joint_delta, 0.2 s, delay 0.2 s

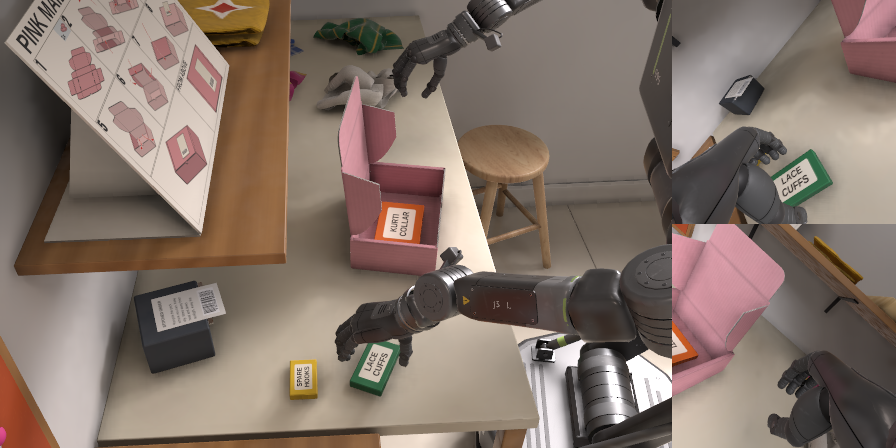R joints 56 70 -69 118 40 -42 45, 483 -258 973, 25 8 -97, 92 30 26, 34, tips 15 22 124, 21 71 125, 4 72 125, -12 73 122, -27 74 109. L joints 75 64 -105 92 58 -28 34, 500 348 843, 0 0 -100, -97 25 0, 72, tips 15 -3 125, 21 -90 126, 4 -91 126, -13 -91 122, -27 -93 108. Torso joints 352. Base. Camera 441 1062 1750, 13 -74 -66, -99 -15 -2

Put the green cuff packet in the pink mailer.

R500500500500500500500501t500500500i500499500m500500500r500500500l500500500 L464480504467473528518501t500500500i500500500m500500500r500500500l500500500 B500500500
